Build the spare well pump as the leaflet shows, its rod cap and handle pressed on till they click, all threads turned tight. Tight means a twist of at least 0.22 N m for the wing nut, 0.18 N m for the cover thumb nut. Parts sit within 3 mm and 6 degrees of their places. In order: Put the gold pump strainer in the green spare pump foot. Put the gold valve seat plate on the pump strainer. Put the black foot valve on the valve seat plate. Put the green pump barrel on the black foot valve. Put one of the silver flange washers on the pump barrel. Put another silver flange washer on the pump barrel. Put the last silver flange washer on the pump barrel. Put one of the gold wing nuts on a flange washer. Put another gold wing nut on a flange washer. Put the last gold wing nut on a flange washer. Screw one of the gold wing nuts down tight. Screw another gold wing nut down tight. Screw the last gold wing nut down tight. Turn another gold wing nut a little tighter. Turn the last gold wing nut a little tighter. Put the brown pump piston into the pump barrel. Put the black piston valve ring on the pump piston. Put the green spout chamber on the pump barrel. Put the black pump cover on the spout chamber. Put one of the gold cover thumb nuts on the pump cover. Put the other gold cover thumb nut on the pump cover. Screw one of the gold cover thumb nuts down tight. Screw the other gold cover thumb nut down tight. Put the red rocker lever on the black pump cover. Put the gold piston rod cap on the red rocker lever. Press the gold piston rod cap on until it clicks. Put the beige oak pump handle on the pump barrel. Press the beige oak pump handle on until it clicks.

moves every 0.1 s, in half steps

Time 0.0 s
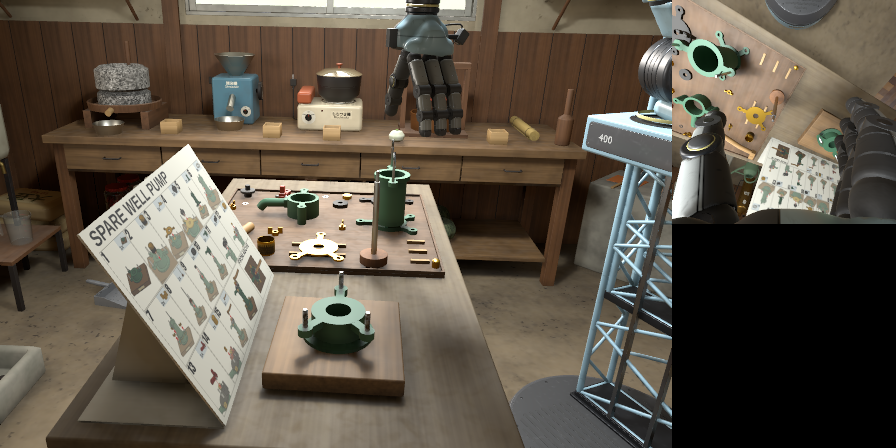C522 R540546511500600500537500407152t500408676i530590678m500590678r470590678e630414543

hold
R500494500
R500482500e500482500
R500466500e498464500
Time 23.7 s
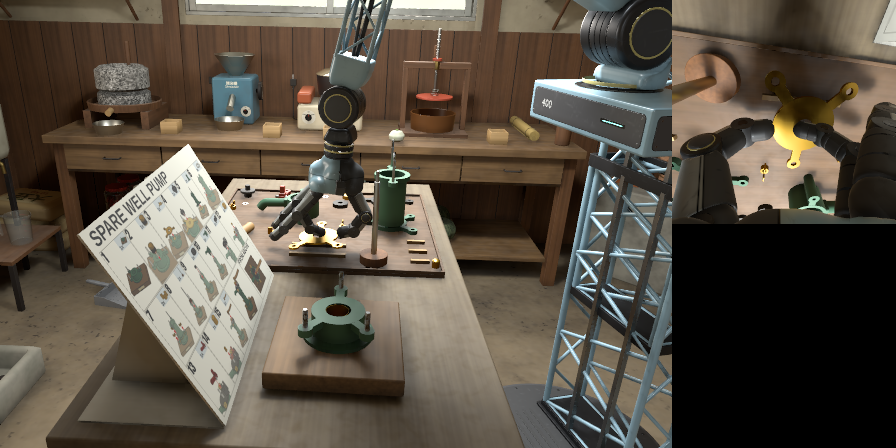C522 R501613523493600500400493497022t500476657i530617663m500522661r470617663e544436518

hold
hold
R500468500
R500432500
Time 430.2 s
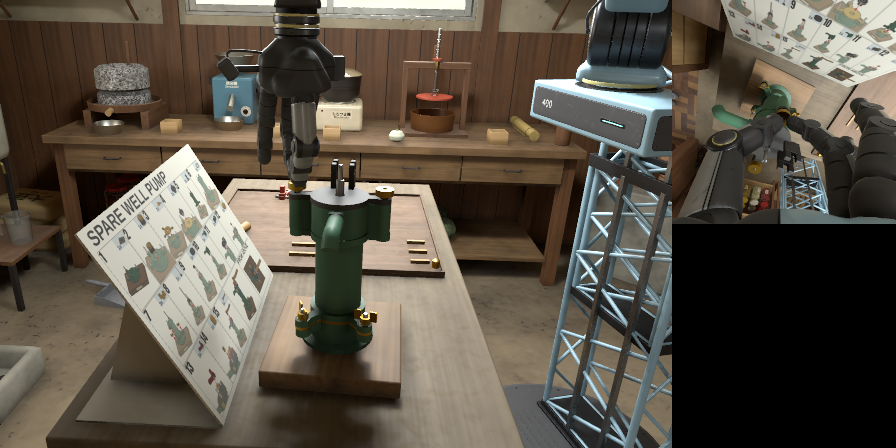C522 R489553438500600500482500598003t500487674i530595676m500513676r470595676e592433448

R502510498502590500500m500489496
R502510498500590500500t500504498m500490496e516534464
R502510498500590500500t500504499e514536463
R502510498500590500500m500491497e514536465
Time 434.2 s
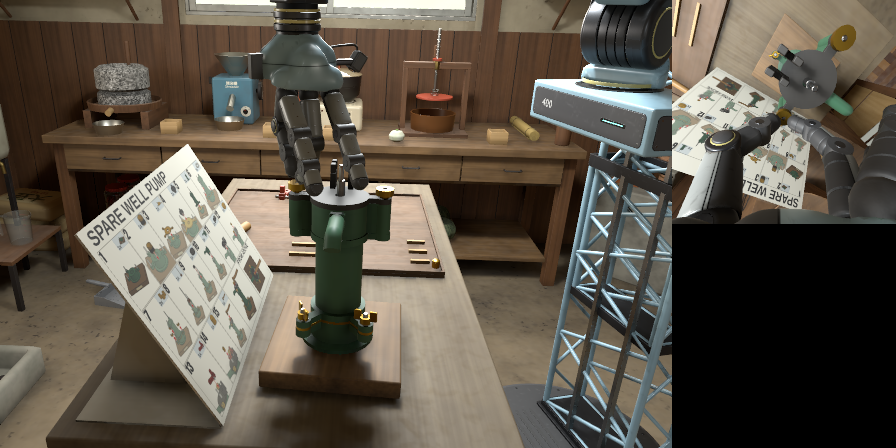C522 R489551438500600500550500414008t500483675i530625657m500515678r470625657e574419483

R500500502498408500500
R500500500500408500500e481502528
R500500500500408500500
R500500500500408498500
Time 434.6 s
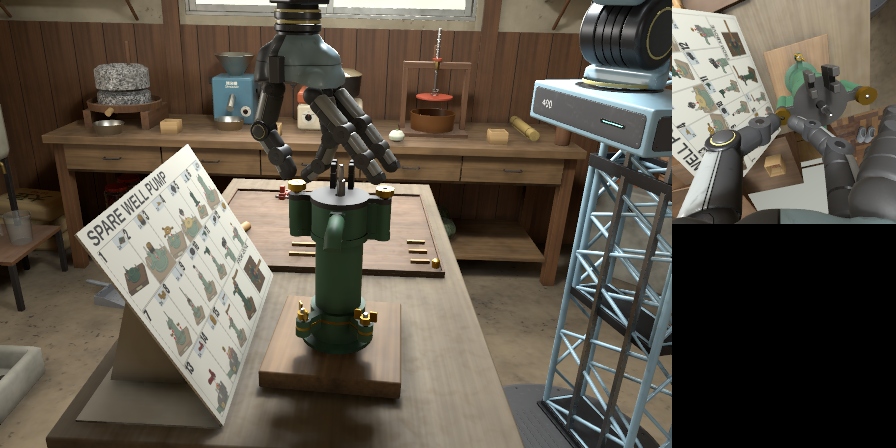C522 R489551438500600500591500459008t500483675i530625657m500515678r470625657e570418490

R500500502500408498500
R500502502498408500500e481504528
R502506500498408500500
R502506500500430500500
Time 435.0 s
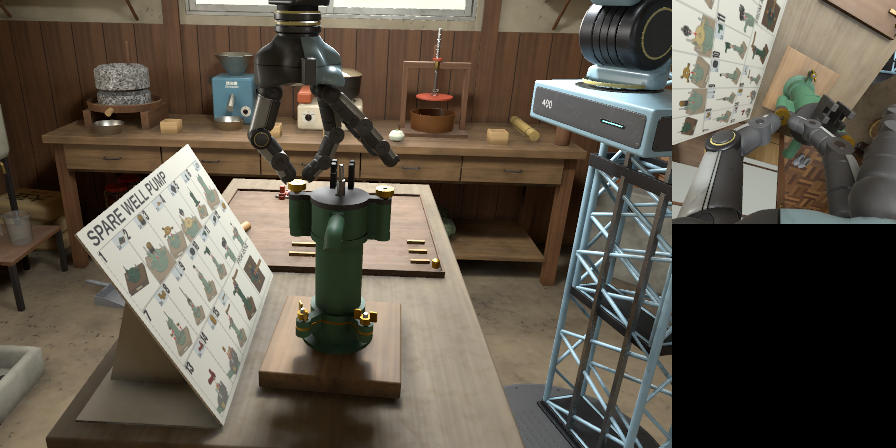C522 R489552438500600500596500528008t500483675i530625657m500515678r470625657e565419497

R498502502500468500500
hold
hold
hold
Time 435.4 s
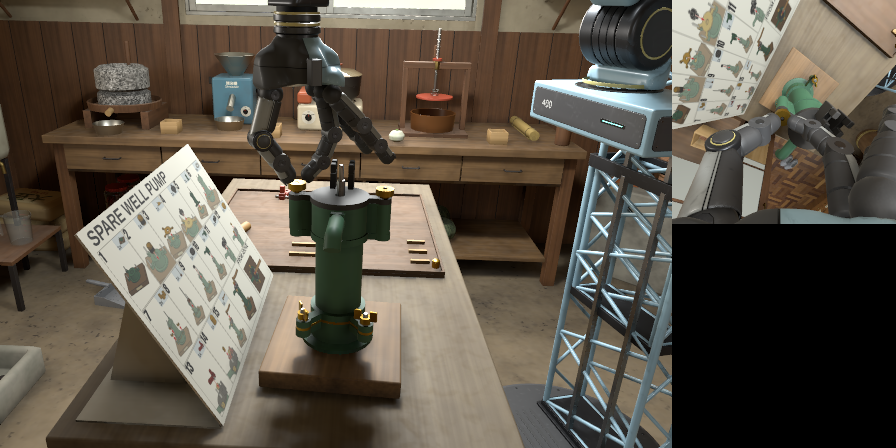C522 R489552438500600500591500542008t500483675i530625657m500515678r470625657e564420498

R500508502
R500514500500504500500e489506507
R500512500500530500500e489506505
R500512500500556500500t500499501
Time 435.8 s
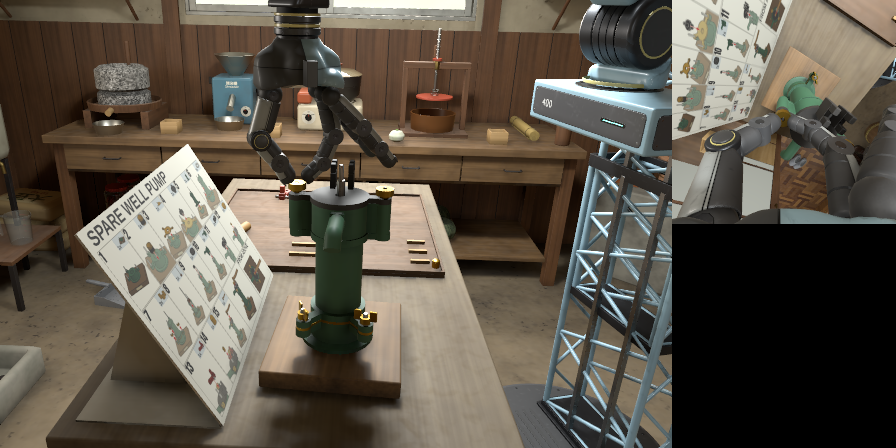C522 R489552438500600500594500533008t500484675i530625657m500515677r470625657e563420499

R502512500500568500500
R502512500500578498500m500500501
R500512500500588498500
R500512500502594498500
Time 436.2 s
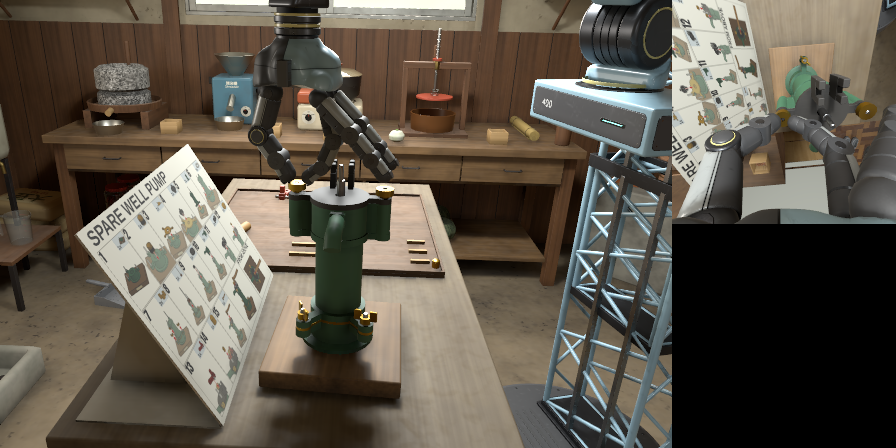C522 R489552438500600500595500468008t500484675i530625657m500515678r470625657e566419494

R500512500502594500500t500498501m500500501
R500512500500594500500t500498502
R500512502500596500500e519506458
R498512502502598498500t500497502m500501502e521508456
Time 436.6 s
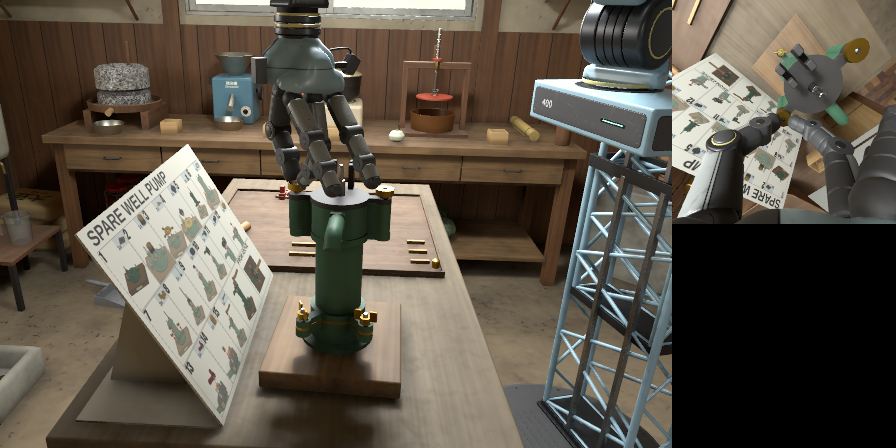C522 R489552437500600499558500418008t500484676i530625657m500515678r470625657e571419487

R500514502502598498500e517508460
R500514502500596500500m500500501e517508462
R500514504500594500500
R500514504502584500500t500496501
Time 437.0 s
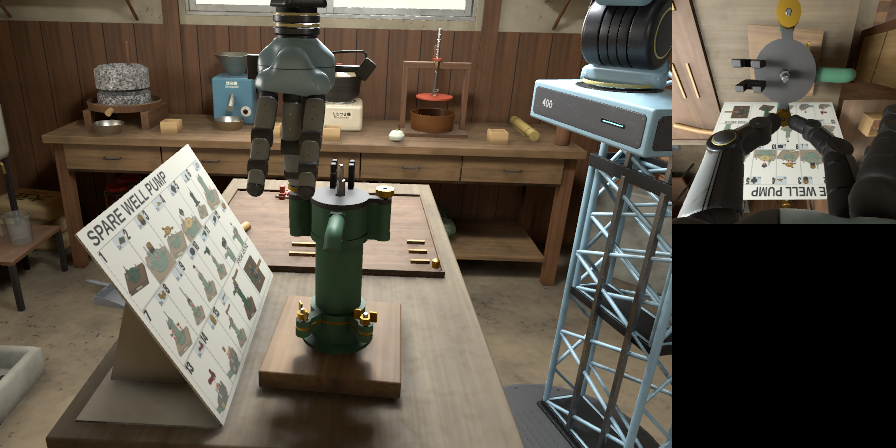C522 R489552437500600499482499402008t500484676i530625657m500515678r470625657e575420480

R500514504502550500500
R500514504
hold
R498500500500500500500t500496501
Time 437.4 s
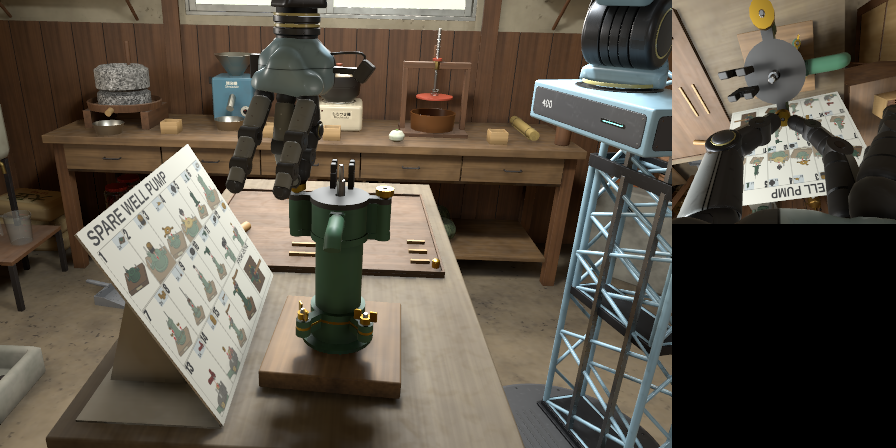C522 R489552437499600499468499405008t500483676i530625657m500515678r470625657e577420477

hold
Rt500497501
hold
Rm500500499
R500502502500498500500t500499500
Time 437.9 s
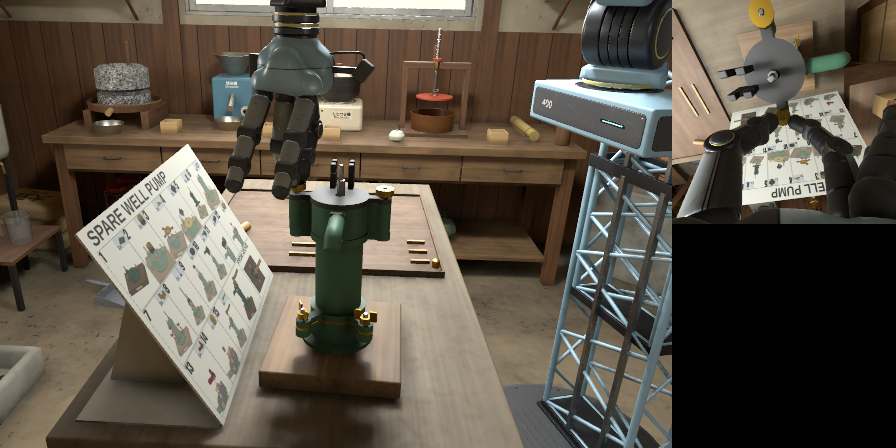C522 R489552437499600499468499405012t500480677i530625657m500515679r470625657e577420477

R502508502500480500500t500501500
R504512504502464498500
R504512504502504498500m500499500
R502512502500560498500
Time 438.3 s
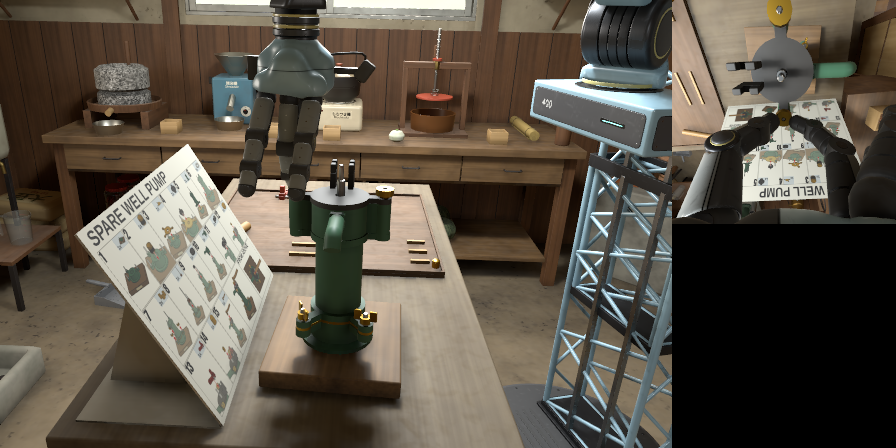C522 R489553437500600500476500403012t500482676i530625657m500517678r470625657e576420478

R502512502500588500500m500497500
R502512502502594500500e521512460
R502512502502594500500t500501500m500496500e521516456
R500512502500594498500e519516460
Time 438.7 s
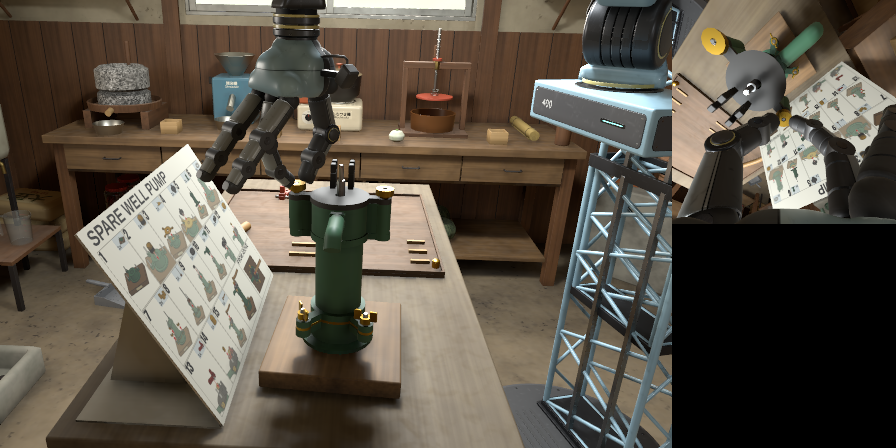C522 R489553437499600500421499439012t500482676i530625657m500517678r470625657e580422471

R502512504500594498500
R502512504502594500500m500496500
R502512504502594500500m500495500
R502512504500594498500
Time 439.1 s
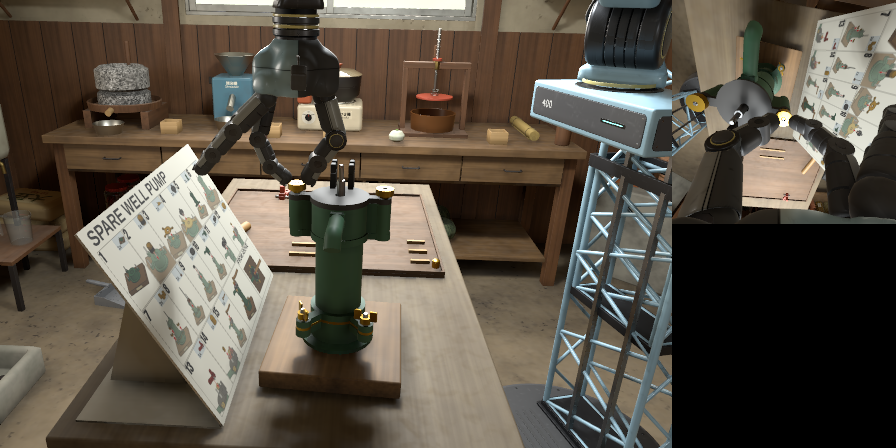C522 R489553437499600500400499505011t500482676i530625657m500516678r470625657e584424464

R502512504500594498500t500502500
R504512504502594500500e521524456
R504512502502594500500t500502499e521526454
R504512502502594500500t500503499m500496499e519528458
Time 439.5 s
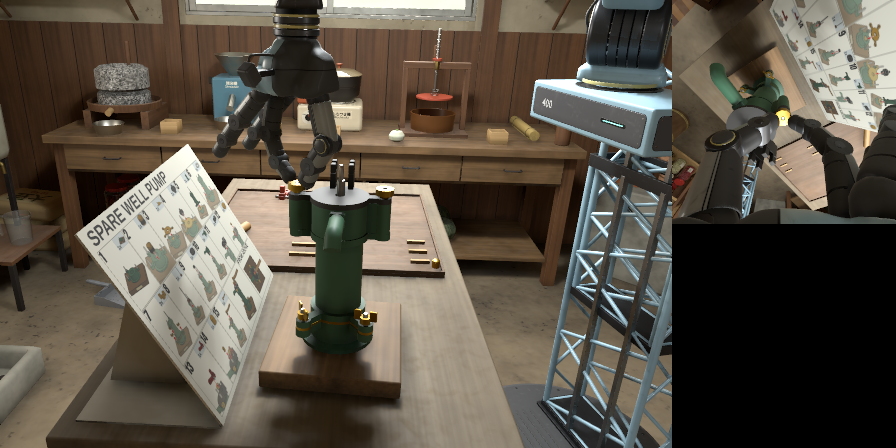C522 R489553438500600499427500569010t500482676i530625657m500515679r470625657e588428456

R502512502500594498500e518528462
R502510502500594500500
R502510500502594500500
R502510500502592500500
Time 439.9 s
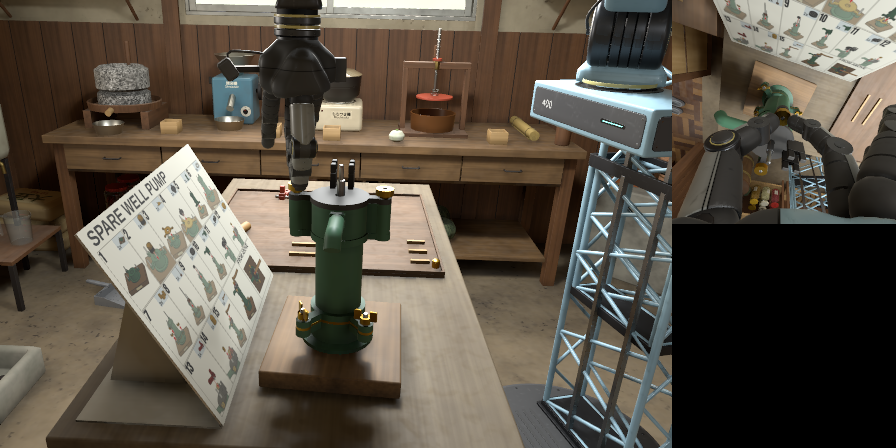C522 R489553438500600499490501599010t500482676i530625657m500515678r470625657e592433449

R502510502500590500500t500504499
R502510502500590500500e517536462
R502510502502590498500m500497499
R500512500502582498500
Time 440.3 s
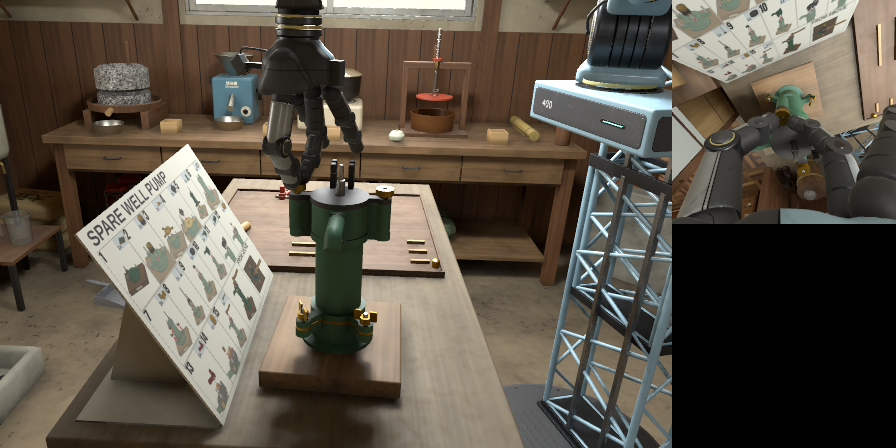C522 R489553438500600499554501584009t500481676i530625657m500514678r470625657e596439442

R500512502502550500500t500505499
hold
hold
R500510504t500505499m500498500
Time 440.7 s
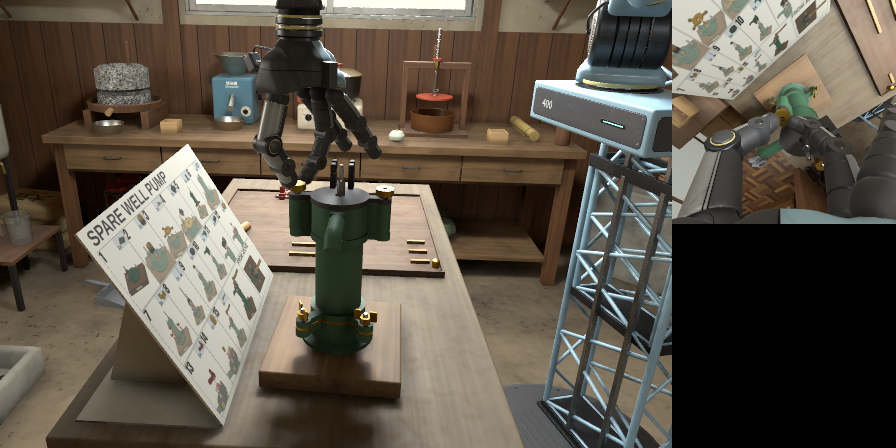C522 R489553438499600500571501570009t500482676i530625657m500515678r470625657e597441439

R500504504
R500498504500494498500
R500494504500464498500t500505498m500498499
R500494502500430500500
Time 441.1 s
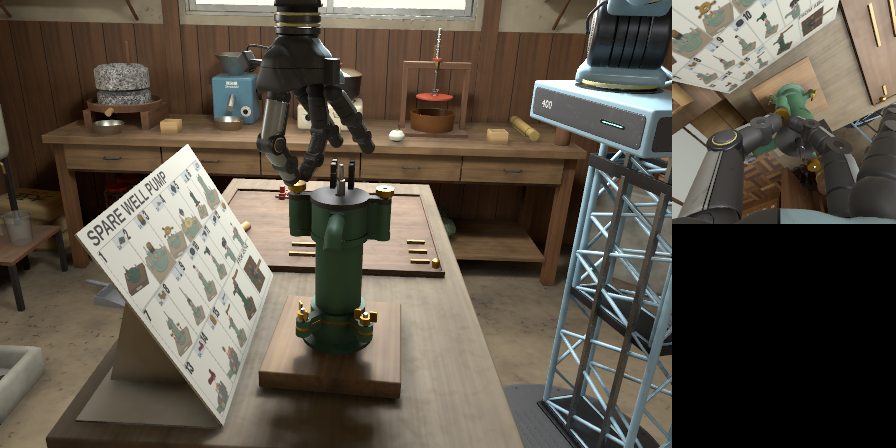C522 R489552438500600500556500583005t500485675i530625657m500513678r470625657e596439441

R500494500500414500500t500501500m500501500e489474525
R500496500500410500500
R500500500500410500500t500498501m500502501
R498500502500410498500t500497501
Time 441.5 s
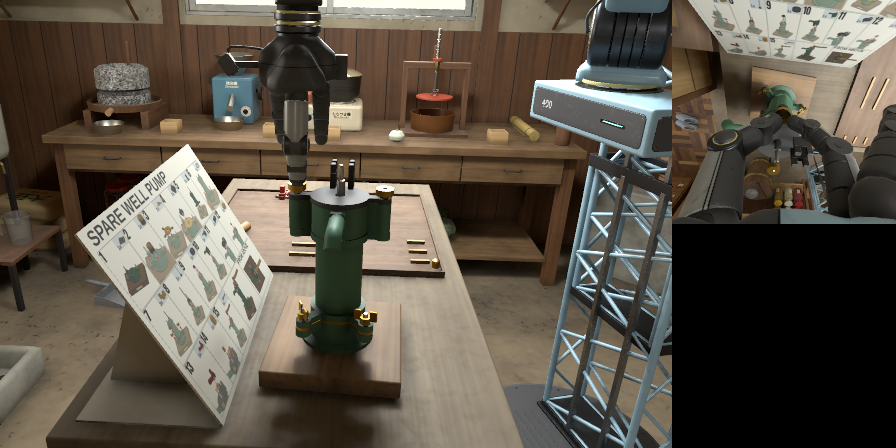C522 R489552438500600500491500600006t500485675i530625657m500514678r470625657e593433448

R500498502500410498500m500501500
R498498500500408500500e484478530
R500500500500408500500
R500500500500408500500
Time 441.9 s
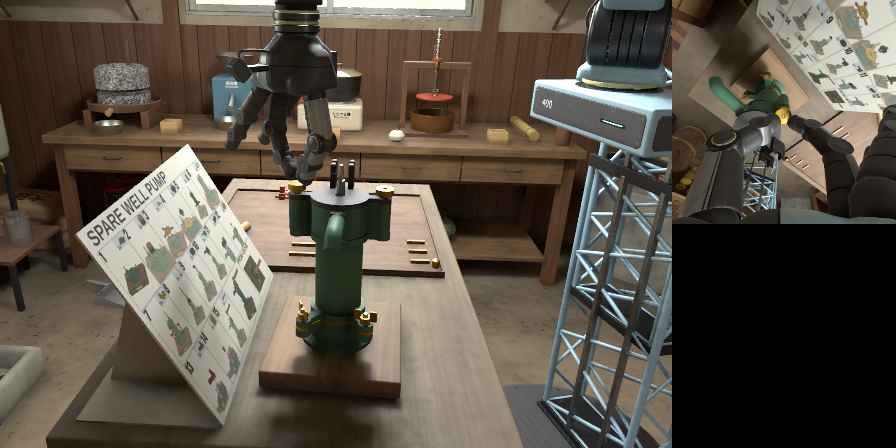C522 R489552438500600500435500576008t500483676i530625657m500515678r470625657e589428455

R500500500498408500500
R500500500498408498500e482484532
R500500500500408498500
R500500498500408500500
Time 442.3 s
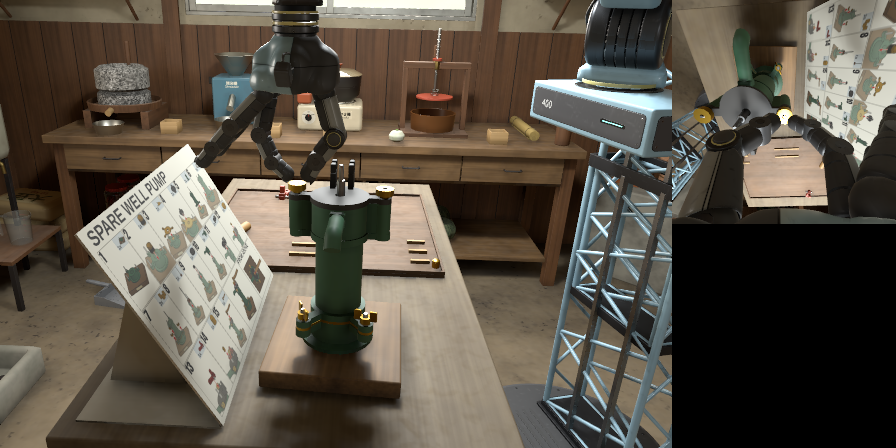C522 R489552438500600500401500516008t500483676i530625657m500515678r470625657e585425462

R500498500500408500500
R500498502498408500500
R500500500498408498500e482490530
R500500500500408500500
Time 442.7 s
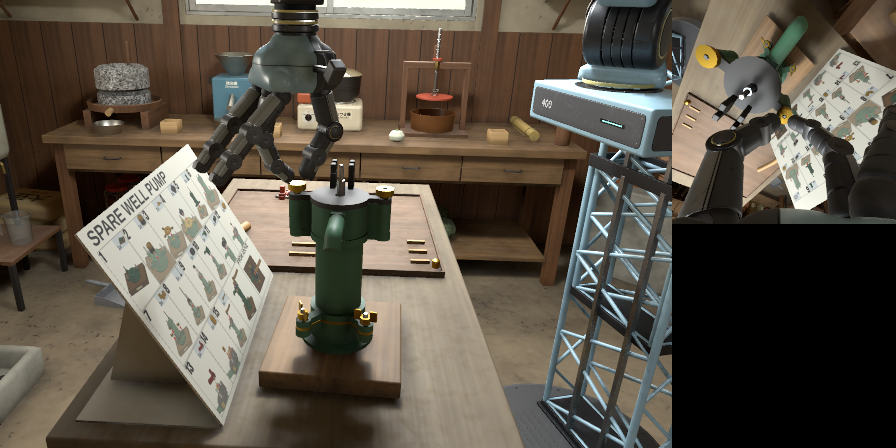C522 R489552438500600500420500441009t500483676i530625657m500515678r470625657e581422470

R502502498500408500500
R502500500500410500500
R500500502500410498500
R502500500500408498500
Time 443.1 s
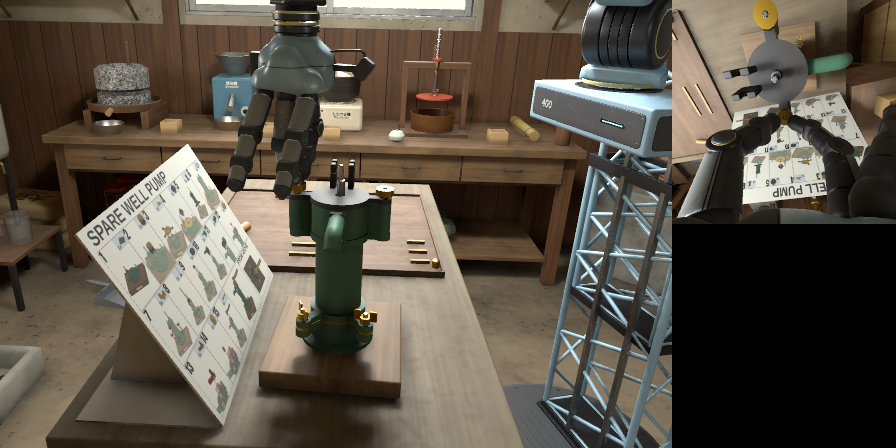C522 R489552438500600501477501403008t500483676i530625657m500515678r470625657e577420477

R502500500498408500500
R502500500498408500500e482496530
R500500500500408500500
R500500498500408500500
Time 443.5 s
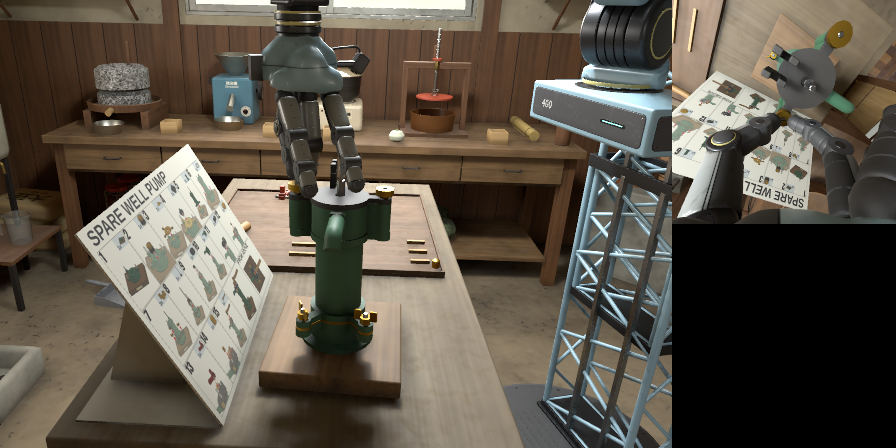C522 R489552437500600500546501411008t500483676i530625657m500515678r470625657e573419484

R500500502500408500500
R500498504500408498500
R500498502500408498500e480500530
R500500500498408500500
